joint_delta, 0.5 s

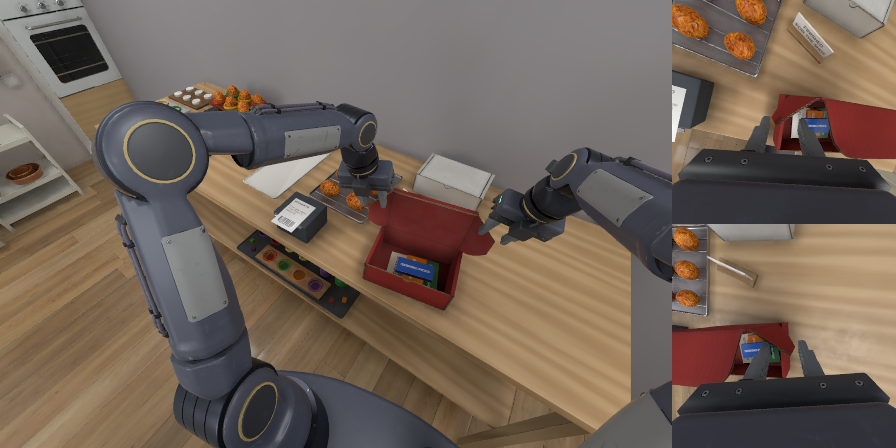R joints -42 29 -43 90 12 54 -1, 531 -143 1059, 25 20 -95, -2 -98 -21, 40. L joints 0 25 18 90 -23 57 27, 530 132 1059, 25 -20 -95, 2 -98 21, 40. Torso joints 515. Base. Camera 45 30 1527, 61 25 -75, 38 -93 0

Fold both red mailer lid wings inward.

R689607588271630741413460 L579630561277615688369460 B500500500
